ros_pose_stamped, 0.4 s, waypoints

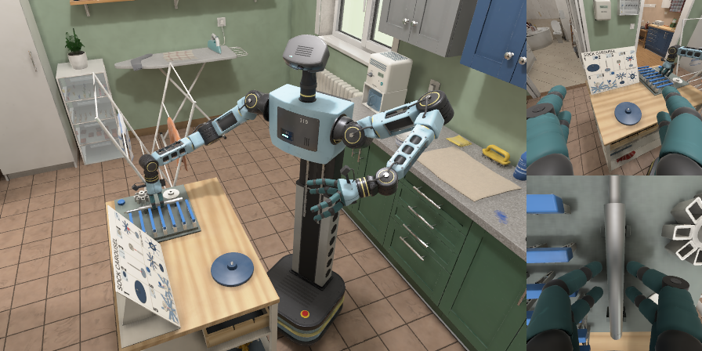R 477 -517 43, 0 0 -100, -50 -87 0, 29, tips 19 -22 132, 19 23 131, -19 23 131, -19 -23 131. L 424 278 422, 59 -75 -31, -79 -62 0, 112, tips 19 66 131, 19 -66 131, -19 -66 131, -19 66 131. Base. Camera 1239 735 1155, -64 -52 -57, -63 78 -1
right_pose: {position: {x: 0.4772, y: -0.5166, z: 0.0425}, orientation: {x: -0.966, y: 0.258, z: 0.002, w: 0.000}}
right_gripper: {position: 0.0286}
right_thumb: {thumb_x: 0.0186, thumb_y: -0.0222, thumb_z: 0.1316}
right_index: {index_x: 0.0186, index_y: 0.0227, index_z: 0.1312}
right_middle: {middle_x: -0.0186, middle_y: 0.0226, middle_z: 0.1312}
right_ring: {ring_x: -0.0186, ring_y: -0.0229, ring_z: 0.1311}
left_pose: {position: {x: 0.4239, y: 0.2777, z: 0.4217}, orientation: {x: 0.727, y: -0.353, z: 0.529, w: 0.257}}
left_gripper: {position: 0.1117}
left_thumb: {thumb_x: 0.0186, thumb_y: 0.0661, thumb_z: 0.1310}
left_index: {index_x: 0.0186, index_y: -0.0661, index_z: 0.1310}
left_middle: {middle_x: -0.0186, middle_y: -0.0661, middle_z: 0.1310}
left_ring: {ring_x: -0.0186, ring_y: 0.0661, ring_z: 0.1310}
base: {forward: 0.0000, left: 0.0000, turn_left: 0.000}

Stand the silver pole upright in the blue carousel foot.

right_pose: {position: {x: 0.4770, y: -0.5172, z: 0.0352}, orientation: {x: -0.966, y: 0.258, z: 0.000, w: -0.001}}
right_gripper: {position: 0.0034}
right_thumb: {thumb_x: 0.0186, thumb_y: -0.0118, thumb_z: 0.1316}
right_index: {index_x: 0.0186, index_y: 0.0144, index_z: 0.1312}
right_middle: {middle_x: -0.0186, middle_y: 0.0185, middle_z: 0.1312}
right_ring: {ring_x: -0.0186, ring_y: -0.0144, ring_z: 0.1311}
left_pose: {position: {x: 0.4237, y: 0.2776, z: 0.4218}, orientation: {x: 0.727, y: -0.353, z: 0.530, w: 0.257}}
